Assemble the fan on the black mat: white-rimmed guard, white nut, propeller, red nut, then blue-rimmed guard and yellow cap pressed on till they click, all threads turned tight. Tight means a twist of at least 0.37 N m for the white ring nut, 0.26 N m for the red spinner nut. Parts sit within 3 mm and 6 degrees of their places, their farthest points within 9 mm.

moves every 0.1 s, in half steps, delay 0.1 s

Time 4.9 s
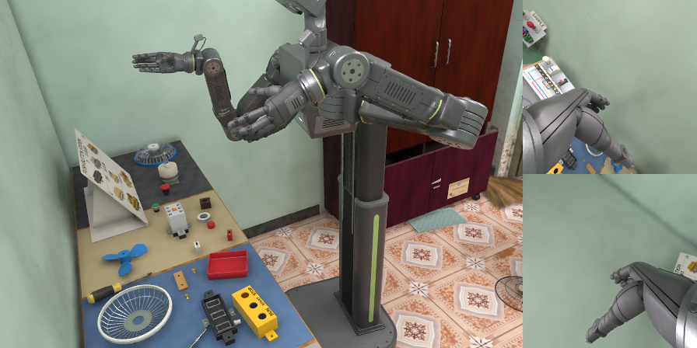C530 R409572556445483418417497556081t513490603i518589604m503590605r489590602l476588586e462650607 L485570433414521546537466586081t513510603i518411604m503411605r489410602l476412586e594593449

B501524505
B500516504
B500508502
B500505501
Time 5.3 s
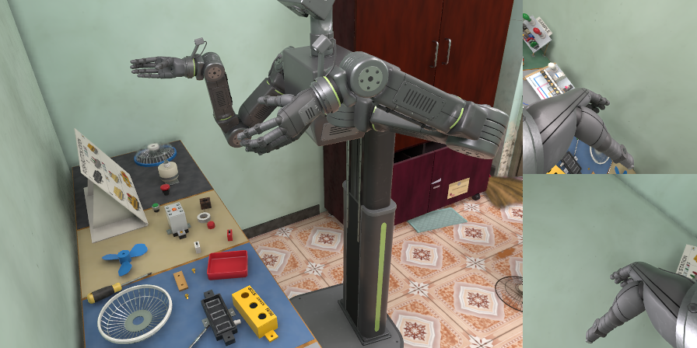C530 R411572543446484417416497555081t513490603i518589604m503590605r489590602l476588586e464650595 L490570421413522545536466587081t513510603i518411604m503411605r489410602l476412586e598593439

B501508501
B503516503
B504524505
B505532507
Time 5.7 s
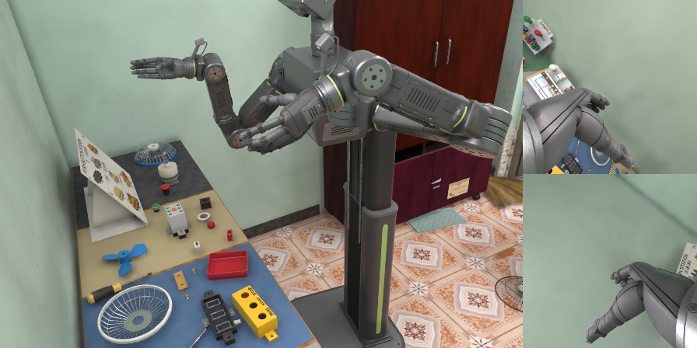C530 R411572541447483417416497554081t513490603i518589604m503590605r489590602l476588586e464650591 L491569419413522544536466587081t513510603i518411604m503411605r489410602l476412586e599593436

B506539508
B507545509
B507550510
B507554511
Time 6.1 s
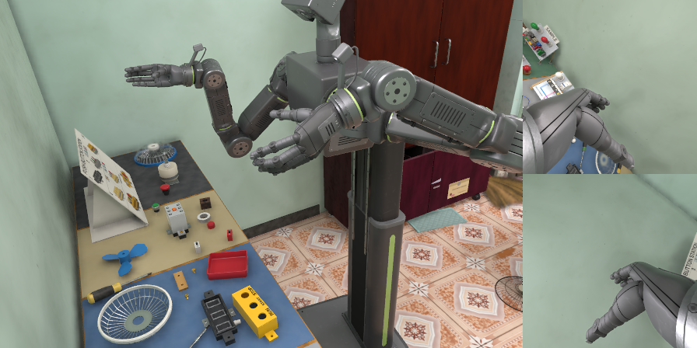C530 R414572520449483416415497552081t513490603i518589604m503590605r489590602l476588586e465650572 L496570400412522542534466588081t513510603i518411604m503411605r489410602l476412586e604593420

B508557512
B509559513
B509560513
B508560512
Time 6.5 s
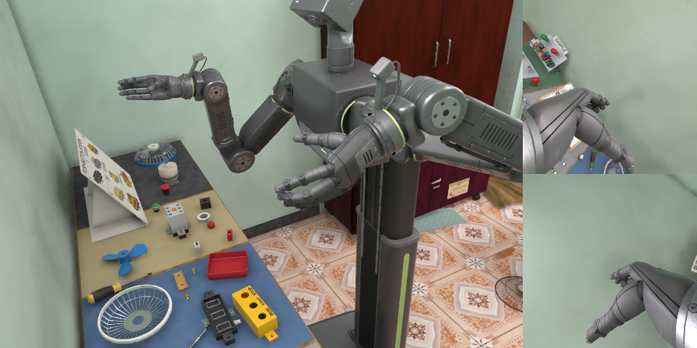C530 R418572490452483414413497549081t513490603i518589604m503590605r489590602l476588586e467650544 L504570373410522539530466589081t513510603i518411604m503411605r489410602l476412586e611593398

B508559512
B508556512
B508552511
B507547510
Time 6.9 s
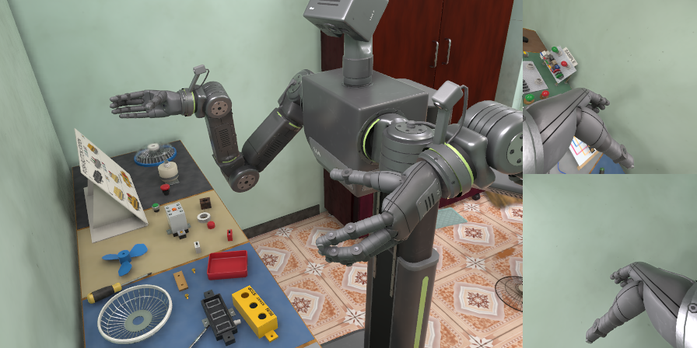C530 R424572459455483412411497546081t513490603i518589604m503590605r489590602l476588586e470650516 L514570345409521536527466590081t513510603i518411604m503411605r489410602l476412586e620593375

B506542509
B505536507
B504529506
B503521505
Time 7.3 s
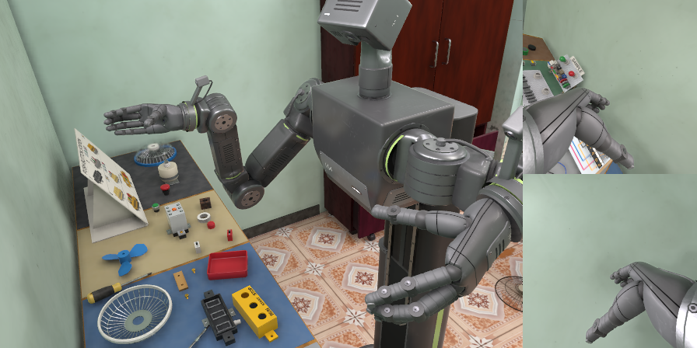C530 R428572437457483411410497544081t513490603i518589604m503590605r489590602l476588586e474650495 L522570326408522533525466591081t513510603i518411604m503411605r489410602l476412586e627593358

B502513503
hold
hold
hold
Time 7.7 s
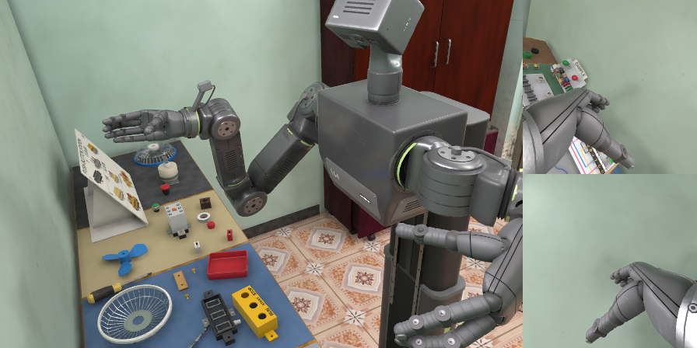C530 R430572429458483411410497543081t513490603i518589604m503590605r489590602l476588586e475650488 L525570319408521532524466591081t513510603i518411604m503411605r489410602l476412586e630593352

hold
hold
hold
hold
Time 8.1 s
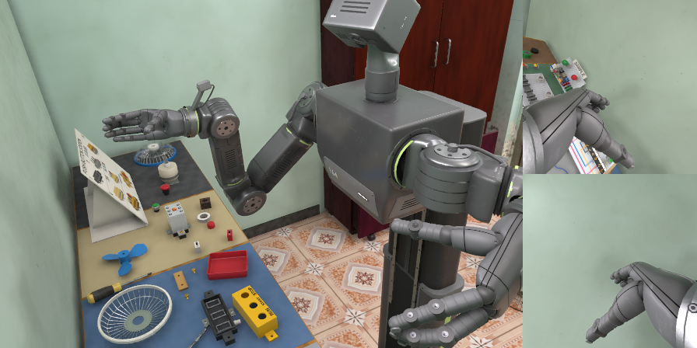C530 R430572430458483411410497543081t513490603i518589604m503590605r489590602l476588586e475650488 L524570320408522532524466591081t513510603i518411604m503411605r489410602l476412586e629593352

hold
hold
hold
hold
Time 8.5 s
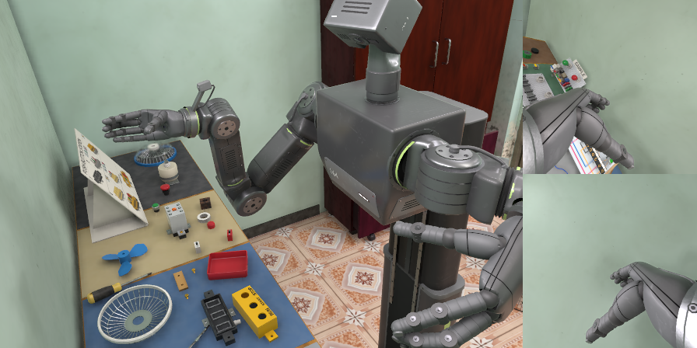C530 R430572430458483411410497543081t513490603i518589604m503590605r489590602l476588586e475650488 L524570320408522532524466591081t513510603i518411604m503411605r489410602l476412586e629593352

hold
R498510506501502498500t500502501i500498501m500497500r500497500l500498501e498500518
R494524513502502494500t500508501i500492501m500492500r500492500l500494503e503506528
R485550524503504488500t500511501i500488501m500488500r500488500l500492504e517520537
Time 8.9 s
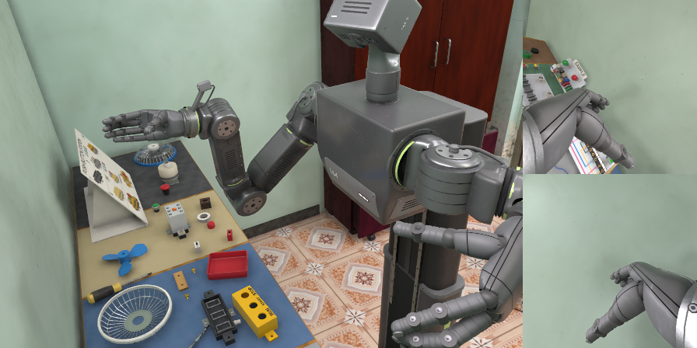C530 R430572430458484411410497543081t513490603i518589604m503589605r489589602l476587586e475650488 L525570320408522532524466591081t513510603i518411604m503411605r489410602l476412586e629593352

R478576535505508482500t500512500i500488500m500488500r500488500e532532539
R470598543505510477500t500512500i500489500m500488500r500488500l500494503e545542545
R467612545507512474500t500512500i500489500m500488500r500488500l500491502e552544549
R463620547508512472500t500514500i500488500m500488500r500488500l501487502e555540551
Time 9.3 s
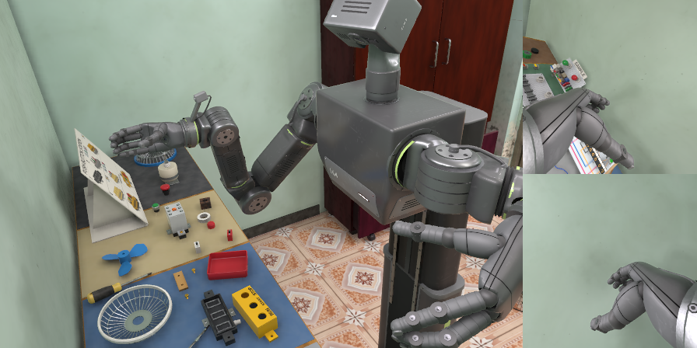C530 R426583434454489412411504546058t513504604i518574605m503575605r490575602l476579590e479654495 L524570320408522532524466591081t513510603i518411604m503411605r489410602l476412586e629593352

R463624547509512470500t500513500i500489500m500488500r500488500l500486501e556534550
R462624549508512469500t500501500i500498500m500498500r500494500l500492500e555530547
R463624550508512469500t501511498i500494499m500497499r500495500l500493500e553526543
R463626550508514469500t500499500i500497500m500497500l500500499e548522540
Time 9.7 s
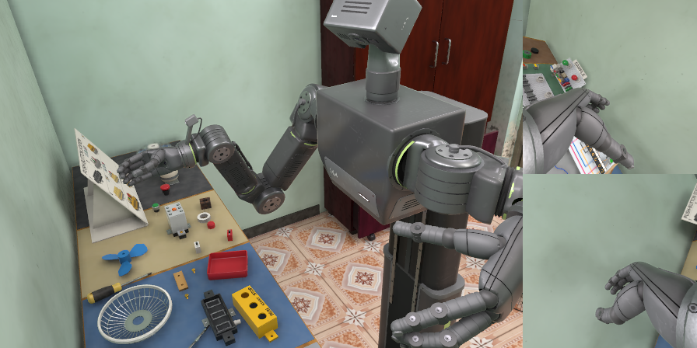C530 R419604442447502415416516552032t513517605i518562606m503562605r490561602l477564592e488661504 L524570320408522532524466591081t513510603i518411604m503411605r489410602l476412586e629593352

R463624550509514470500t500503500i500495500m500495500r500497500l500497500e544518535
R462624549509514470500t499500500i500499500m500500501e537514531
R462624549508512469500t501519495i500491498m500496499e532510528
R462624549508512469500t500501500i500499500m500498500e527508522
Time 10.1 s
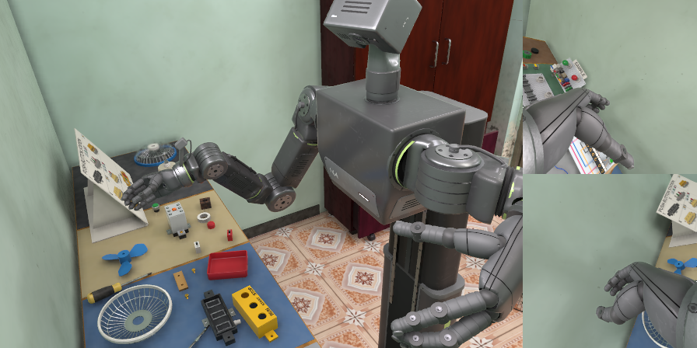C530 R413626450443515420424527559027t513519604i518558605m503559605r490558602l477561592e496664510 L525570320408522532524466591081t513510603i518411604m503411605r489410602l476412586e629593352

R462624549508512469500t501507499i500496499m500496499e522504518
R462624549509514470500t499492502i500504501m500500501e515502514
R462624549509514470500m500501500e508502510
R462624549509514470500e501500506
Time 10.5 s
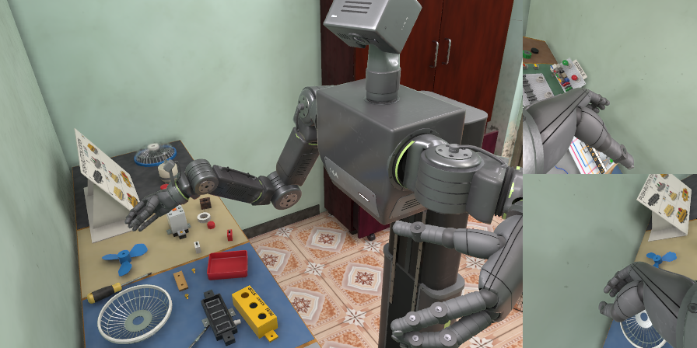C530 R406647458441528424434537565016t513527603i518554605m503556605r490558602l477560592e500665513 L524570320408522532524466591081t513510603i518411604m503411605r489410602l476412586e629593352

R462624549508514469500e496498502
R460624548507512471500
R460624548507512471500
R460624548509512470500
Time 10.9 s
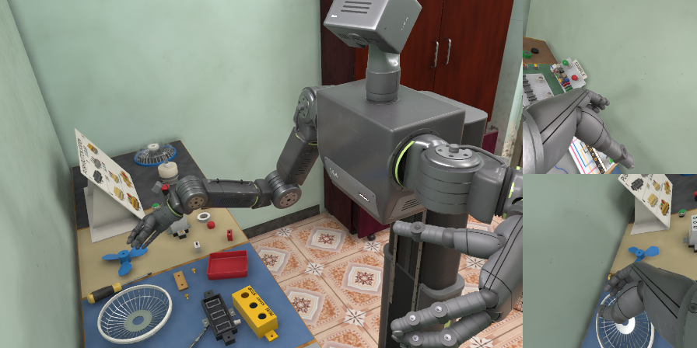C530 R399668466442542430446544572023t512522604i518557605m503558605r490558602l477560592e500665514 L524570320408522532524466591081t513510603i518411604m503411605r489410602l476412586e629593352

R461622546509512470500
R465614544508512472500e465488485
R467602541506512475500e463486484
R476578534506510480500
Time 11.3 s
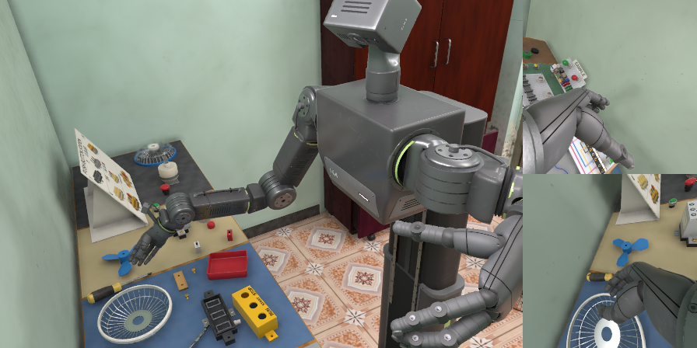C530 R392690473445554436458549577024t512521604i518557605m503558605r490558602l477560592e496663512 L524570320408522532524466591081t513510603i518411604m503411605r489410602l476412586e629593352

R485554524504506486500
R493530515
R498512506502502497500
hold
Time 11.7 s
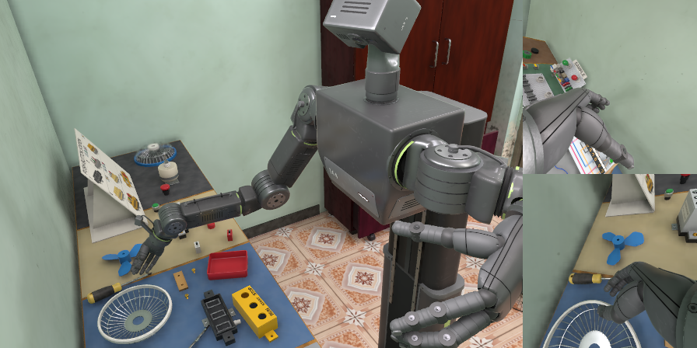C530 R389701478448561440466550580024t512521604i518557605m503558605r490558602l477560592e491662510 L524570320408522532524466591081t513510603i518411604m503411605r489410602l476412586e629593352

hold
hold
R501500503
R499502502
R496508500
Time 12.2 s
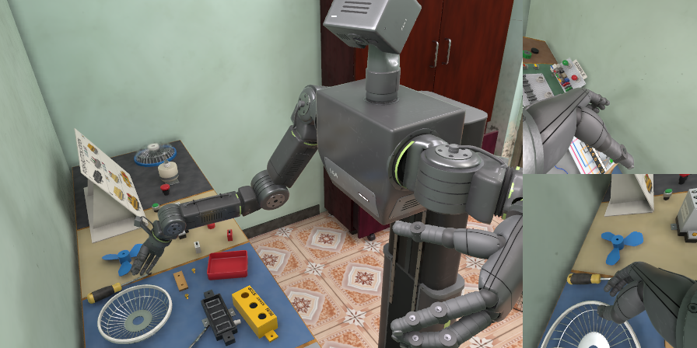C530 R389701478448561440467550580024t512521604i518557605m503558605r490558602l477560592e491661509 L524570320408522532524466591081t513510603i518411604m503411605r489410602l476412586e629593352

R492518495
R486528489
R484534485
R482536484
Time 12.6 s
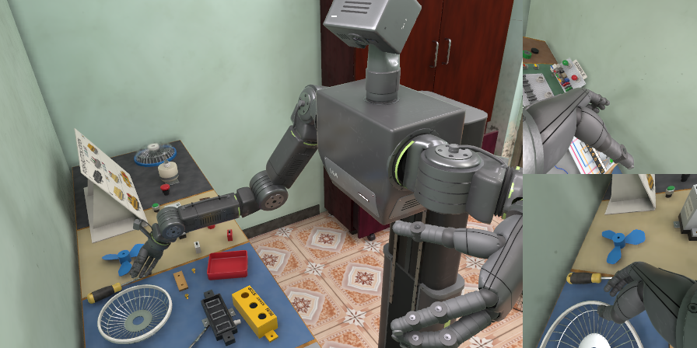C530 R387704477448561440467550580024t512521604i518557605m503558605r490558602l477560592e490661507 L524570320408522532524466591081t513510603i518411604m503411605r489410602l476412586e629593352

R484534485
R486532484
R486530484
R490526486
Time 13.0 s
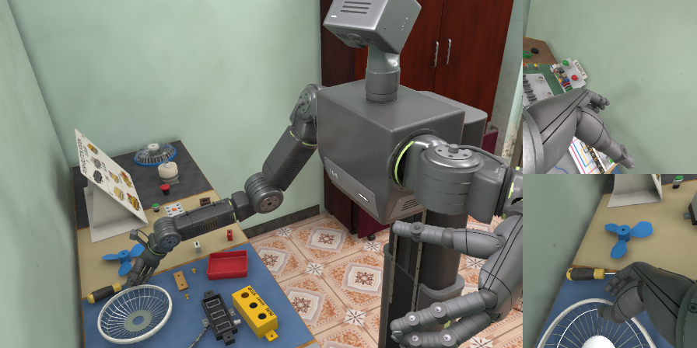C530 R384710474448561440467550580024t512521604i518557605m503558605r490558602l477560592e486660503 L524570320408522532524466591081t513510603i518411604m503411605r489410602l476412586e629593352

R490518489
R496512495
R498504499
hold
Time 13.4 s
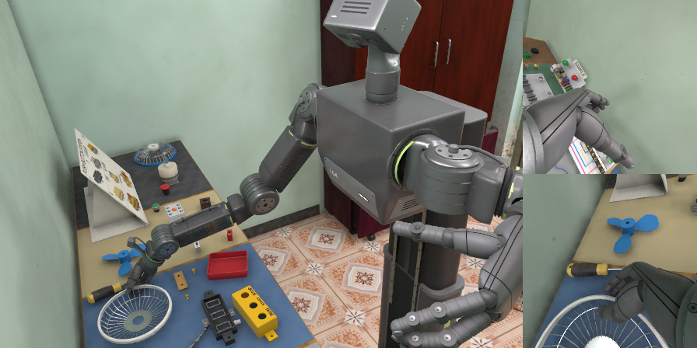C530 R382714472448561440467550580024t512521604i518557605m503558605r490558602l477560592e484658499 L524570320408522532524466591081t513510603i518411604m503411605r489410602l476412586e629593352

Rt500502500i500497500m500498500r500497500l500497500
Rt500505500i500495500m500495500r500495500l500495500
Ri500495500r500495500l500495500
Ri500495500m500495500r500495500l500494500
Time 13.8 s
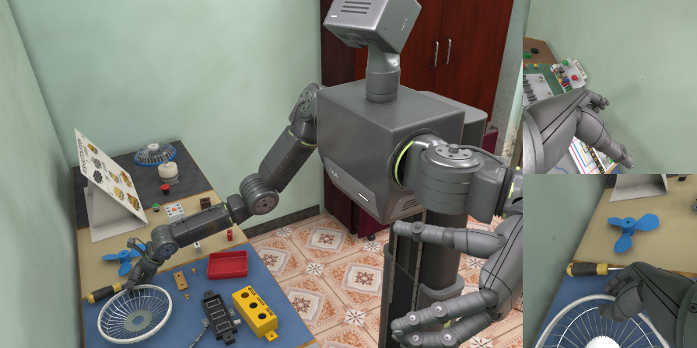C530 R382714471448561440467550580018t512524604i518554605m503555605r490554602l477557592e484658499 L525570320408522532524466591081t513510603i518411604m503411605r489410602l476412586e629594352

Rt500503500i500495500m500495500r500495500l500494500
Rt500503500i500495500m500495500r500495500l500494500
Rt500504500i500494500m500495500r500494500l500494500
Rt500504500i500494500m500495500r500494500l500494500
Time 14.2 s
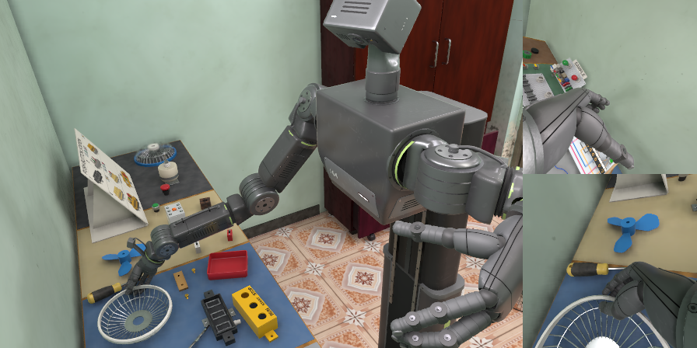C530 R382714471448561440467550580008t512528604i518549606m503549605r490549602l477550592e484658499 L524570320408522532524466591081t513510603i518411604m503411605r489410602l476412586e629593352

Rt500504500i500494499m500495500r500494500l500495500
Rt500499500i500498499m500495500
Rt501509497i499494498m500499499r500498499l500496500
Rt504526488i499487494m500496497r501496498
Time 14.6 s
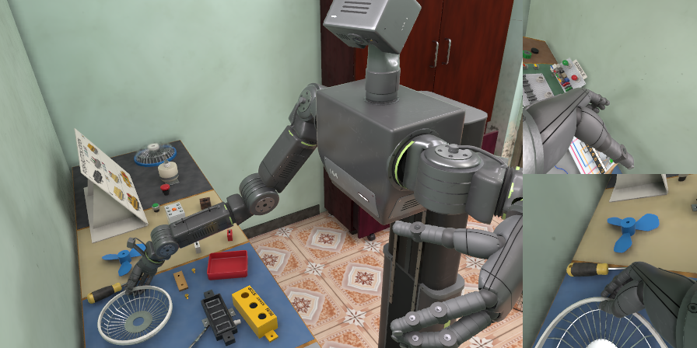C530 R382714471448561440467550580003t512528605i518545605m503543605r489544603l476544592e484658499 L524570320408522532524466591081t513510603i518411604m503411605r489410602l476412586e629593352

Rt506539476i498479489m501492494r501494497
Rt507539474i498477487m501491494r501493497
Ri496476487l501499499
Rt508537475m499491495r502493497l501498499
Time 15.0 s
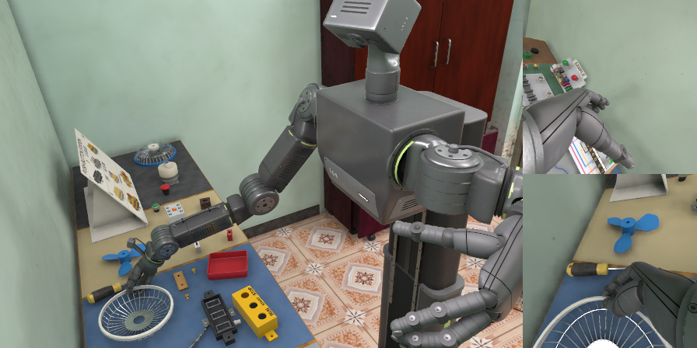C530 R382714471448561441467550580000t512533603i518544605m505543604r489543602l476542592e484658499 L524570320408522532524466591081t513510603i518411604m503411605r489410602l476412586e629594352

Ri497475486
hold
hold
Ri497474485m502494496l501499500
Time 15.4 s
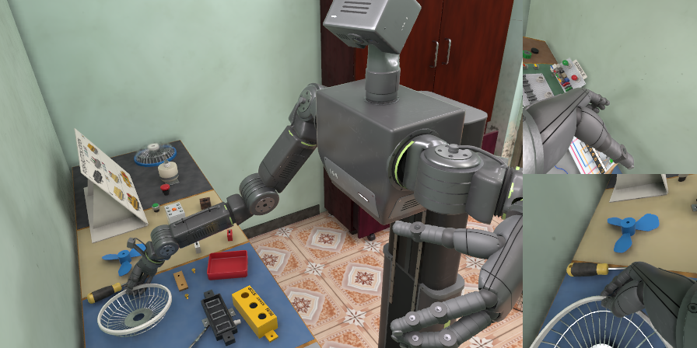C530 R382714471448561441467550580000t512534603i518544606m502541603r490542602l477540591e484658499 L524570320408522532524466591081t513510603i518411604m503411605r489410602l476412586e629594352

hold
hold
R502498504
hold
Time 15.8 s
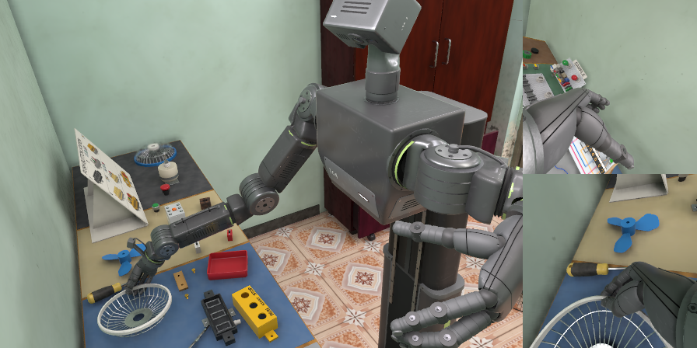C530 R382714471448561441467550580000t512534603i518545606m504541603r490542602l477540592e484658499 L524570320408522532524466591081t513510603i518411604m503411605r489410602l476412586e629594352

hold
hold
R501492503
R501486503
